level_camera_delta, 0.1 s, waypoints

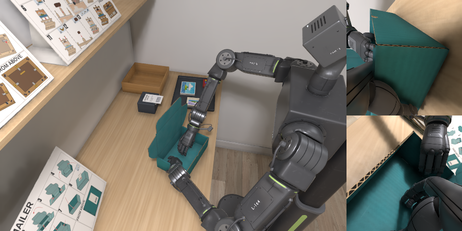R 86 948 740, -2 100 1, -58 -1 -82, 49, tips 12 9 104, 17 71 105, 4 70 105, -10 71 102, -23 73 92. L -8 939 621, -55 78 30, -48 0 -88, 8, tips 12 -23 106, 17 -42 98, 4 -45 98, -11 -43 95, -24 -72 92. Base. Camera 1763, 1 69 73, 100 -1 0

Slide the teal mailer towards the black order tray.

R503512503501500499505t505494501i499499500m500500501r499500500l500500500 L498500498502500501503t500502499i500499500m500497500r500498500l501499500 B500500500
